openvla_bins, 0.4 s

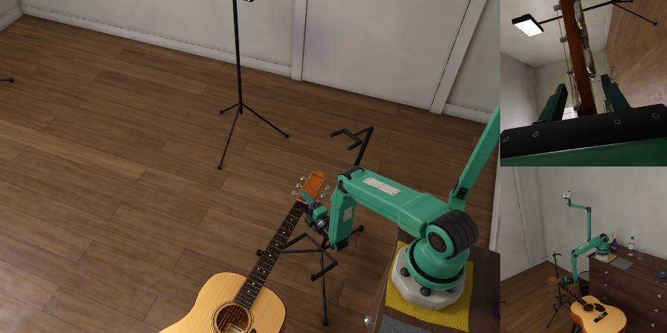R 194 120 1679, -51 -65 57, 2 65 76, 54. Camera 1914, -3 -65 -76

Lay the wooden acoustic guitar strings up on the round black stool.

130 129 125 121 132 125 177
